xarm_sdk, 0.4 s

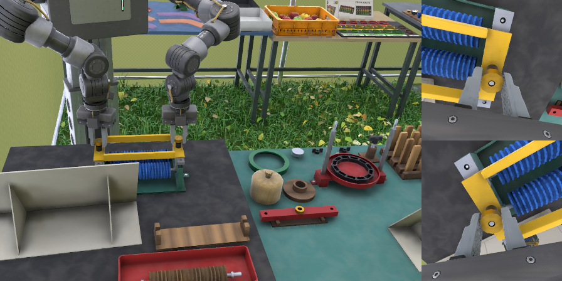R 458 -124 159, 0 0 -100, 54 84 0, 27. L 539 123 159, 0 0 -100, 33 94 0, 27. Base. Camera 1658 -414 957, -72 43 -54, 47 88 7
right.set_servo_cartesian([458.5, -124.1, 158.7, 180.0, 0.0, 147.3])
right.set_gripper_position(208)
left.set_servo_cartesian([538.5, 123.3, 158.6, -180.0, 0.0, 160.6])
left.set_gripper_position(208)
base.move(0.0, 0.0, 0.0)

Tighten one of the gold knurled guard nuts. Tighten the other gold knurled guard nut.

right.set_servo_cartesian([458.1, -124.9, 158.6, 180.0, 0.0, 96.9])
right.set_gripper_position(0)
left.set_servo_cartesian([538.7, 123.3, 158.4, -180.0, 0.1, 110.1])
left.set_gripper_position(0)
